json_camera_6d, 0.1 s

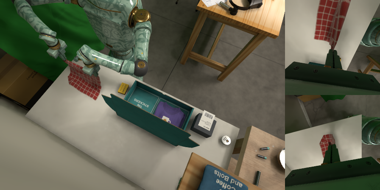R -524 -246 1083, -2 39 92, 48 -81 35, 2. L -297 -132 1037, -2 39 92, 46 -81 36, 2. Base. Camera 1864, 2 -39 -92
{"right": {"position": [-0.524, -0.246, 1.083], "rotation": [-0.878, -0.449, 0.168, 0.479, -0.805, 0.350], "gripper": 0.002}, "left": {"position": [-0.297, -0.132, 1.037], "rotation": [-0.886, -0.433, 0.166, 0.464, -0.811, 0.357], "gripper": 0.002}, "base": [0.000, 0.000, 0.000]}

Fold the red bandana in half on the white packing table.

{"right": {"position": [-0.515, -0.257, 1.101], "rotation": [-0.878, -0.449, 0.167, 0.478, -0.807, 0.348], "gripper": 0.000}, "left": {"position": [-0.288, -0.144, 1.056], "rotation": [-0.885, -0.434, 0.167, 0.465, -0.812, 0.353], "gripper": 0.000}, "base": [0.000, 0.000, 0.000]}
